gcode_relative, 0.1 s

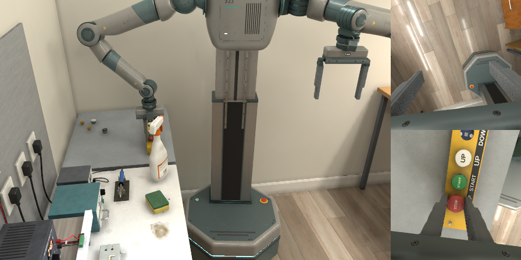R 138 -410 57, 0 -1 -100, -18 98 -1, 32. L 501 307 442, 0 0 -100, 0 -100 0, 128. Base. Camera 1694 -130 948, -88 -4 -48, -4 100 -1

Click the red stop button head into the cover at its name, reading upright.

T1 G91 G1 X0.1 Y-0.3 Z5.8 A0.0 B0.0 C0.0 S0.6
T2 G91 G1 X0.3 Y-0.2 Z-0.1
